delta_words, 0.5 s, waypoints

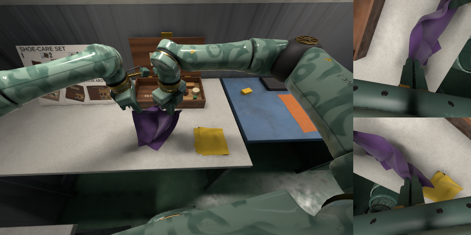R -22 381 326, 0 100 1, 69 0 72, 2. L -149 382 337, 19 98 6, 24 1 -97, 2. Base. Head -12 52. Camera 1348, 0 79 61, 100 0 0

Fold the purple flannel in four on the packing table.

R right 10 up 47 near 93 tipnear 1 ccw 22 close 1 L left 18 up 48 near 98 tipnear 1 cw 6 tipleft 5 close 2 B500500500 E500500
